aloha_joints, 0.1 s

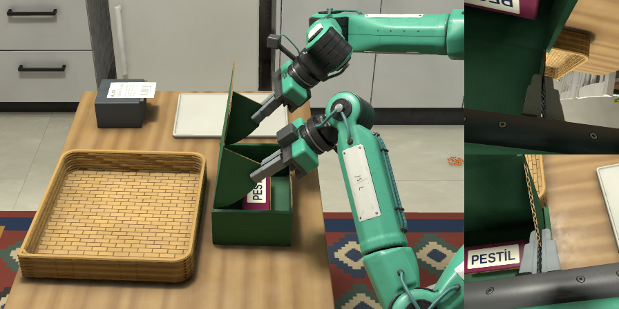R joints 79 25 -66 113 -136 103 73, 625 -50 164, 67 -2 -74, -2 -100 0, 3. L joints 62 32 -47 122 30 -102 55, 632 161 167, 78 -2 -63, 2 100 0, 3. Torso joints 506. Base. Camera 674 1293 999, 0 -82 -57, -100 0 -1
[1.076, 0.551, -0.824, 2.124, 0.521, -1.785, 0.955, 0.02, 1.378, 0.440, -1.153, 1.979, -2.368, 1.803, 1.281, 0.02, 0.506, 0.000, 0.000, 0.000]

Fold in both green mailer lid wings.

[1.005, 0.575, -0.878, 2.205, 0.336, -1.726, 1.029, 0.04, 1.407, 0.460, -1.291, 2.062, -2.499, 1.768, 1.428, 0.04, 0.509, 0.000, 0.000, 0.000]
